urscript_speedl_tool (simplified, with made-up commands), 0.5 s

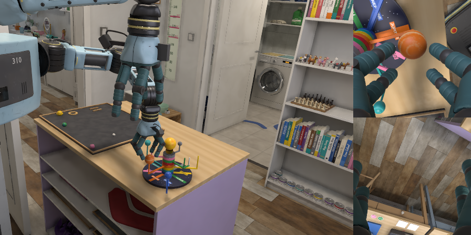R -59 182 554, 0 100 0, 29 0 96, 112, tips 19 -66 131, 19 66 131, -19 66 131, -19 -66 131. L -62 497 932, 0 100 1, -85 0 -53, 38, tips 18 27 131, 19 -27 131, -19 -27 131, -19 27 131. Base. Camera 1400, 3 35 94, 100 -9 0

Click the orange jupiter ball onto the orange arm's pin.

right: speedl(in_tool([0.000, 0.000, 0.000, 0.00, 0.00, 0.00]), a=5)
right: rq_move(0)
right: set_thumb([0.000, 0.000, 0.000])
right: set_index([0.000, 0.000, 0.000])
right: set_middle([0.000, 0.000, 0.000])
right: set_ring([0.000, 0.000, 0.000])
left: speedl(in_tool([0.000, 0.001, 0.013, 0.00, 0.00, 0.00]), a=5)
left: rq_move(173)
left: set_thumb([-0.001, -0.004, 0.000])
left: set_index([0.000, 0.005, 0.000])
left: set_middle([0.000, 0.004, 0.000])
left: set_ring([0.000, -0.004, 0.000])
set_base([0.000, 0.000, 0.000])
